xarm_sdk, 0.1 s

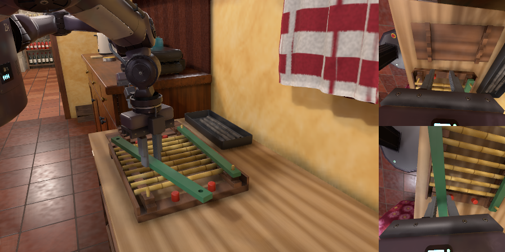R 432 -137 128, 0 0 -100, 90 44 0, 23. L 428 305 143, 4 -19 -98, 99 17 1, 36. Base. Camera 385 -742 430, 21 91 -35, 97 -24 -3
right.set_servo_cartesian([432.4, -136.5, 128.2, 179.9, 0.0, 115.9])
right.set_gripper_position(178)
left.set_servo_cartesian([427.6, 304.5, 142.6, 179.7, 11.3, 99.7])
left.set_gripper_position(277)
base.move(0.0, 0.0, 0.0)

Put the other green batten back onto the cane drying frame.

right.set_servo_cartesian([416.9, -88.1, 128.6, 180.0, 0.0, 110.4])
right.set_gripper_position(0)
left.set_servo_cartesian([427.6, 304.9, 142.7, 179.7, 11.3, 99.7])
